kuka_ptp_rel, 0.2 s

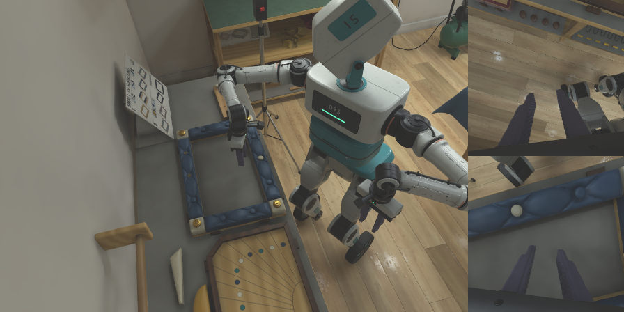R joints 78 56 -71 118 -92 100 -66, 403 -238 110, 1 1 -100, 80 60 2, 38. L joints 91 74 -71 128 102 -105 51, 332 309 177, 0 0 -100, -8 -100 0, 38. Torso joints 343. Base. Camera 964 506 1242, -37 -53 -76, -74 67 -10

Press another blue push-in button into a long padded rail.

R: PTP_REL {A1 -1.89, A2 11.89, A3 2.17, A4 6.72, A5 1.81, A6 -1.55, A7 1.78}
